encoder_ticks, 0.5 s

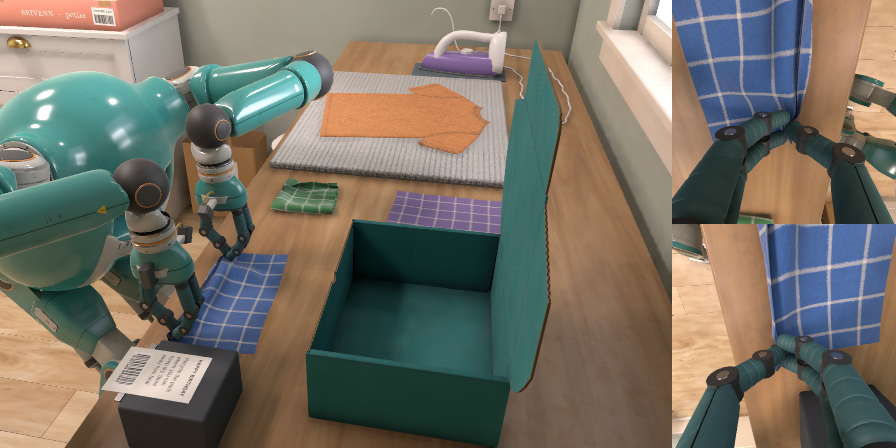R joints 123 97 -71 125 104 -89 46, 454 -274 790, 6 2 -100, 97 21 6, 0, tips 0 -7 145, 12 1 146, -12 3 146. L joints 140 35 -77 106 -78 90 -67, 412 -68 788, 6 1 -100, -98 -20 -6, 0, tips 0 9 145, 12 -2 146, -12 -3 146. Torso joints 228. Base. Camera 953 -783 1382, -36 77 -53, 91 42 0
3448,3149,1237,3473,3234,1037,2566,0,0,-7,145,12,1,146,-12,3,146,3638,2443,1168,3249,1160,3073,1290,0,0,9,145,12,-2,146,-12,-3,146,228,0,0,2048

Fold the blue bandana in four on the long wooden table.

3454,3169,1247,3497,3264,1009,2572,42,0,-30,145,12,29,146,-12,28,146,3641,2437,1185,3266,1188,3075,1316,42,0,31,146,12,-29,147,-12,-29,147,228,0,0,2048
